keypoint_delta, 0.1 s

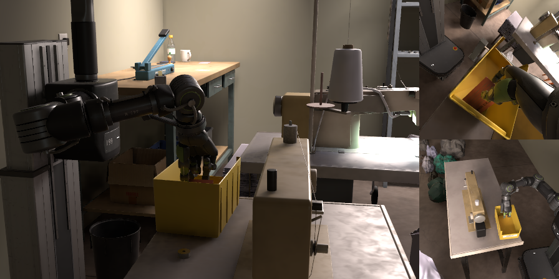R -49 350 1102, -7 96 -27, 26 27 93, 7, tips 20 41 113, 19 82 97, 6 47 62, -11 92 111, -26 44 58. Camera 1218, 0 22 97, 100 0 0

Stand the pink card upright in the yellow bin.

R498496493499498496501501504t500500500i500500500m500500500r500500500
